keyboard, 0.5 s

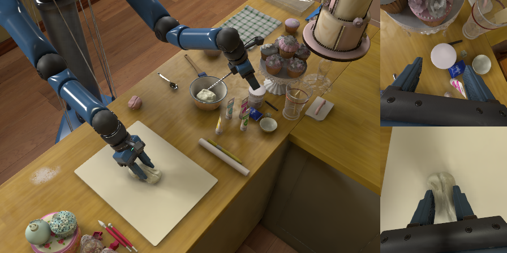R -140 1039 628, 49 84 -24, -44 0 -90, 35. L 229 937 960, 47 88 12, 26 -1 -97, 76. Camera 1995, 0 79 62, 100 -1 0

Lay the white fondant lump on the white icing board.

R> r1 z42 L> d21 f45 w5
